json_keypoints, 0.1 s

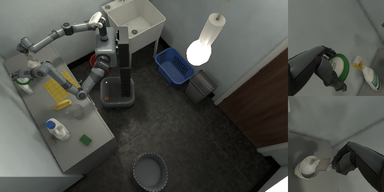R 748 6 265, -2 -24 -97, 98 -18 2, 0, tips 16 38 122, 23 46 120, 6 58 125, -14 42 56. L 659 332 384, 49 0 -87, -87 2 -49, 96, tips 16 10 122, 30 -111 121, 6 -113 121, -18 -106 121. Base. Camera -109 1092 1711, -10 -39 -92, -99 8 7
{"right": {"points": [750.2, 34.3, 382.0, 737.8, 7.9, 265.2, 757.5, 4.4, 265.6], "thumb": [16.3, 38.0, 122.5], "index": [23.5, 46.1, 120.5], "middle": [5.6, 57.7, 124.5], "ring": [-13.5, 42.5, 56.5]}, "left": {"points": [600.1, 332.2, 488.9, 608.4, 332.5, 355.9, 709.5, 330.7, 412.8], "thumb": [16.1, 9.6, 122.1], "index": [29.6, -111.0, 121.0], "middle": [5.6, -113.3, 120.8], "ring": [-17.9, -106.3, 121.1]}, "base": [0.0, 0.0, 0.000]}

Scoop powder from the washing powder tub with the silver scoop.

{"right": {"points": [751.3, 30.0, 351.1, 739.1, 3.6, 234.2, 758.8, 0.2, 234.7], "thumb": [22.5, 78.1, 98.9], "index": [22.6, 33.7, 113.4], "middle": [5.6, 28.9, 103.7], "ring": [-13.4, 42.1, 56.5]}, "left": {"points": [600.6, 331.7, 488.7, 611.4, 332.1, 357.1, 707.5, 330.3, 411.1], "thumb": [14.8, 2.1, 123.2], "index": [29.6, -102.7, 123.1], "middle": [5.6, -108.5, 121.5], "ring": [-17.9, -100.7, 122.6]}}
